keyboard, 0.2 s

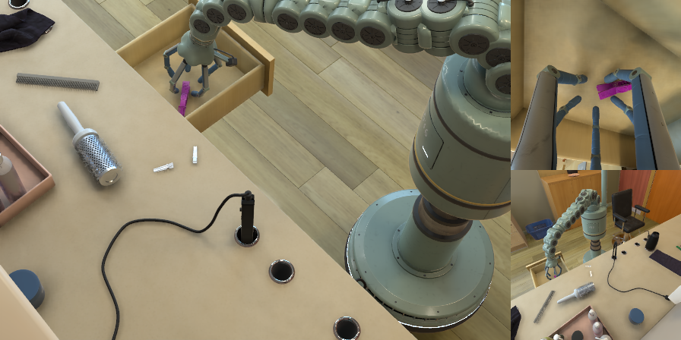R -146 1469 1152, -24 97 10, -94 -21 -28, 62, tips 0 -37 191, 35 -11 191, 22 31 191, -22 30 192, -35 -11 192. Camera 2222, 2 86 52, 100 -2 0

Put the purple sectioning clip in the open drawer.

> index 1 -1 0 middle 0 -1 0
